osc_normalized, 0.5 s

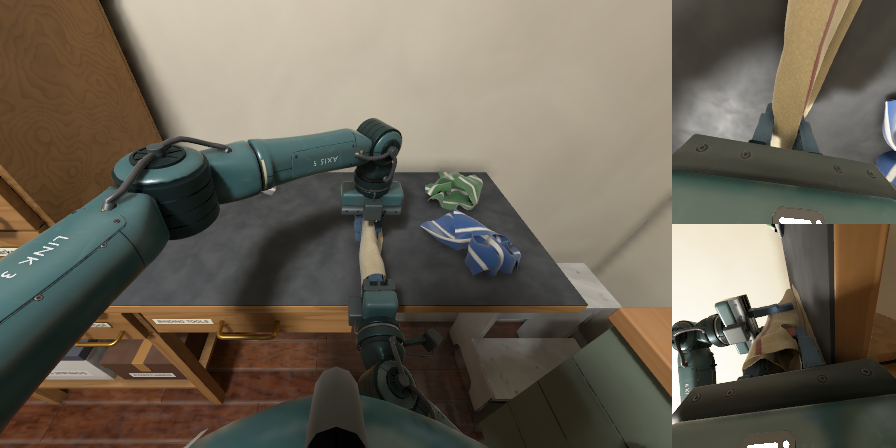R 437 -65 896, 100 0 -1, -1 0 -100, 35. L 529 -65 886, 0 1 -100, 0 -100 -1, 25. Base. Head 0 42. Camera 113 0 1291, 74 0 -67, 0 -100 0

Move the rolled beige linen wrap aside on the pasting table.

[0.000, 0.000, 0.000, -0.003, 0.001, 0.003, 0.10, 0.000, 0.000, 0.000, 0.000, 0.000, 0.000, 0.60, 0.000, 0.000, 0.000, 0.000, 0.000]
